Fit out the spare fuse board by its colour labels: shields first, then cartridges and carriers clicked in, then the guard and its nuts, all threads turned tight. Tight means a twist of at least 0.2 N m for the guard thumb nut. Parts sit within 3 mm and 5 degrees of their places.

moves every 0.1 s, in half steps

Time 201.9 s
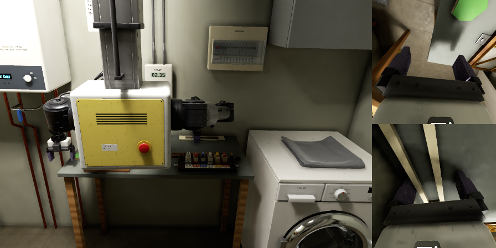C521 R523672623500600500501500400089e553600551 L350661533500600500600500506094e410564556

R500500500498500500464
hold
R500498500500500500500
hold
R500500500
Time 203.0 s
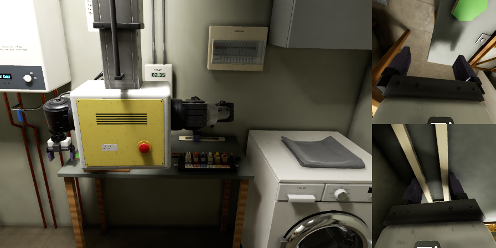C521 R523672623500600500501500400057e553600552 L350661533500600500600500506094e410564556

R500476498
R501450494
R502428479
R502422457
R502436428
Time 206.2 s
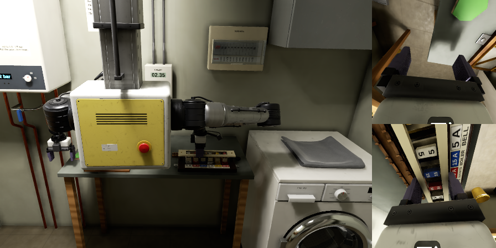C521 R523656546499600500501500400057e595589511 L350661533500600500600500506094e410564556

hold
R502510500e499494504
R502520500500500500510e497500505
R500514500500500500508
hold
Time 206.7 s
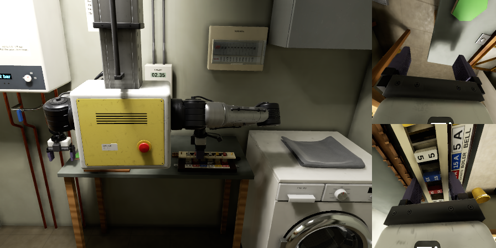C521 R524659546499600500501500400059e595589512 L350661533500600500600500506094e410564556

R500502500
R500496500
R502476502500498500500
R507458505500494500472
R528460517500484500500
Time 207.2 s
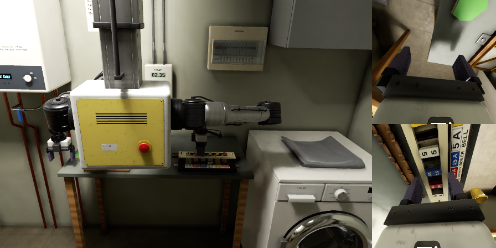C521 R525653546499600500504500400052e595587511 L350661533500600500600500506094e409564556

R546474530500474500500
R558486538500468500500
R560496537500466500500
R560500537500464500500
R558500538500464500500
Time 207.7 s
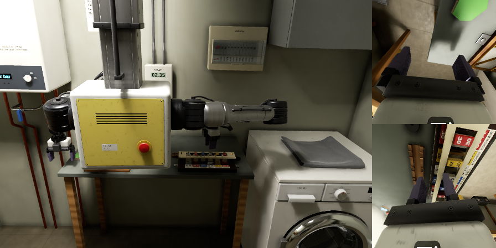C521 R540650556499600500534500406037e599583504 L350661533500600500600500506094e409564556

R558502538500466500500
R559506540500466498500
R560516537500464498500
R558526536502466500500
R546542530502472500500
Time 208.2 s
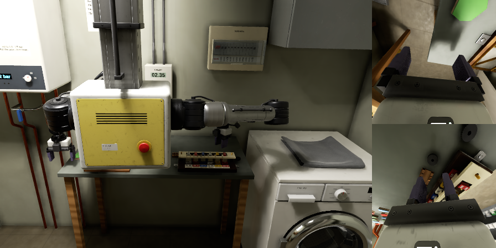C521 R556655567500600500562500421037e599583502 L350661533500600500600500506094e409564556

R532554520500480500500
R516554511500488500500
R507542505
R502524502
hold
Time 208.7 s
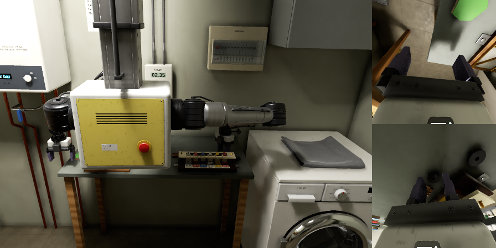C521 R559665569500600500567500426037e598586505 L350661533500600500600500506094e410564556

hold
hold
R498510498e498494509
R498522498e496500511
R498522500
R498518500
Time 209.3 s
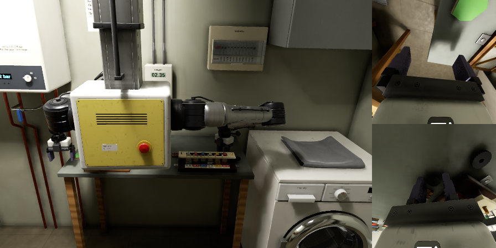C521 R559669569500600500567500426037e597586506 L350661533500600500600500506094e410564556

R500510500
hold
hold
R500500500500500500480
hold
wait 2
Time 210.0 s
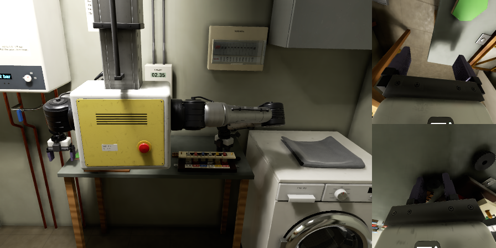C521 R559670569500600500567500426033e597587507 L350661533500600500600500506094e410564556

hold
hold
hold
hold
R500496500
R500476500
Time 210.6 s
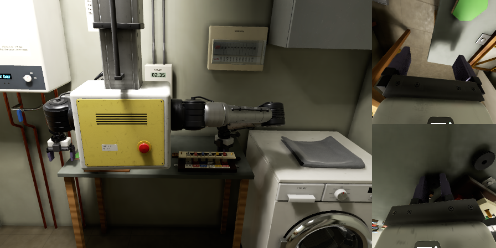C521 R559669569500600500567500426026e597587507 L350661533500600500600500506094e410564556

R502452498500498500500
R504426491500494500500
R506414480500488500500
R512434465500478500500
R517462452498468500500
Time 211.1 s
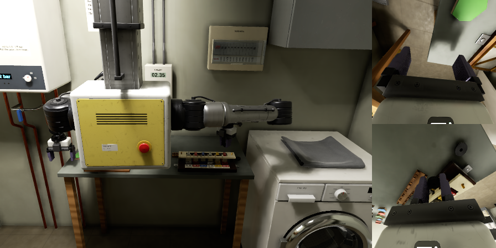C521 R561652563500600501576500435026e601581498 L350661533500600500600500506094e410564556

R518482446498464500500
R518494444500464500500
R518500446500466500500
R518502448498468500500
R514504459498474500500
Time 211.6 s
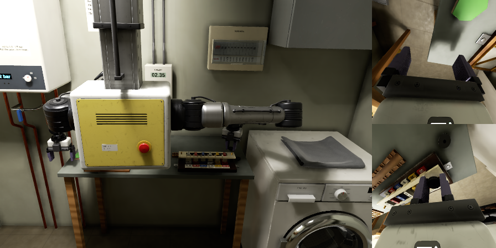C521 R566650549500600500593500462026e604578483 L350661533500600500600500506094e410564556

R509508472500480500500
R503506485
R501502496
hold
hold
hold
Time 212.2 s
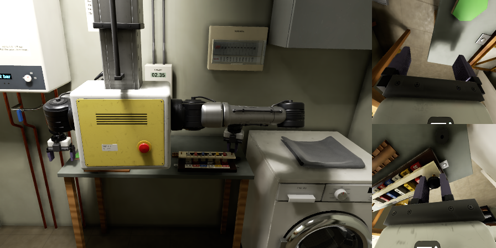C521 R567651546500600500595500468026e605577480 L350661533500600500600500506094e410564556

R500504502
R500506502
R500510500
R500510500
R500514500
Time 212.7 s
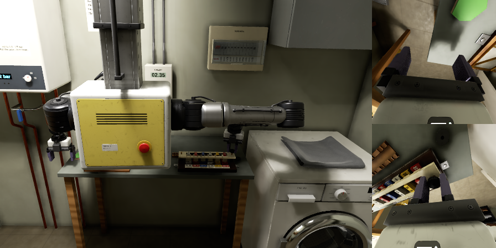C521 R567652546500600500595500468026e605577480 L350661533500600500600500506094e410564556

R500516500
R500518498
hold
hold
hold
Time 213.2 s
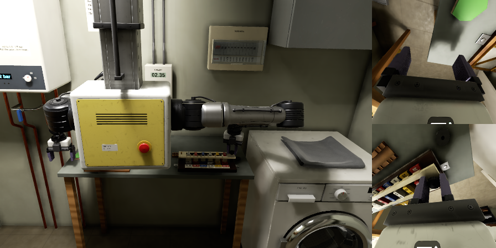C521 R567654546500600500595500468026e604578481 L350661533500600500600500506094e410564556

R500504500500544500500
R500504500500590500500
R500504500500610498500
R500504500500612498500
R500504502500612500500
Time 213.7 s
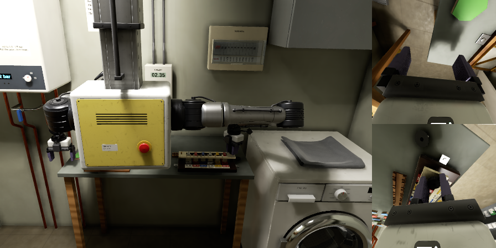C521 R567654546500600500550500413026e604577481 L350661533500600500600500506094e410564556

R500504502500612498500
R500504502500612498500
R500504502500612498500
R500504502500612500500
R500504502502604500510
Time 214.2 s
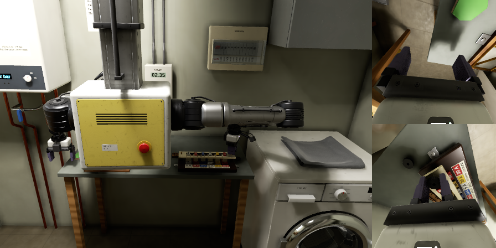C521 R567654546500600499451499413026e604577481 L350661533500600500600500506094e410564556

R500504502500568498506
R500504502500528500500
hold
hold
hold
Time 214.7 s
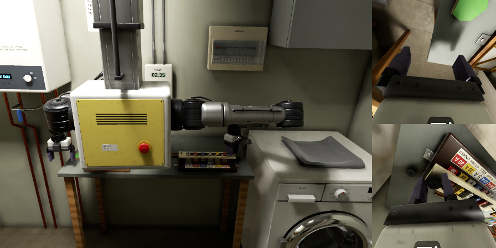C521 R567655546500600500428500431032e604577481 L350661533500600500600500506094e410564556

hold
hold
hold
R512498488
R524496475
R521498482
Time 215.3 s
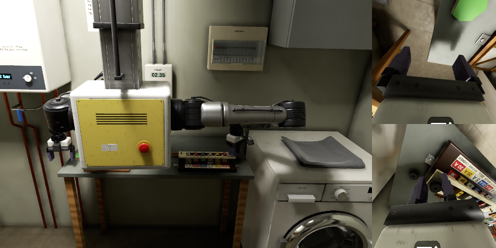C521 R570654543500600500428500431032e605576478 L350661533500600500600500506094e410564556

R510500500
R491502518
R479500528
R473500538
R472498536
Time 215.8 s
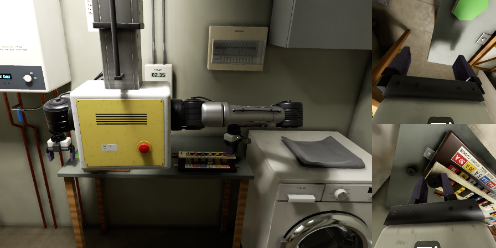C521 R566654548500600499428499431032e604578482 L350661533500600500600500506094e410564556

R477498521
R486498501
R502500481
R519502470
R528502466
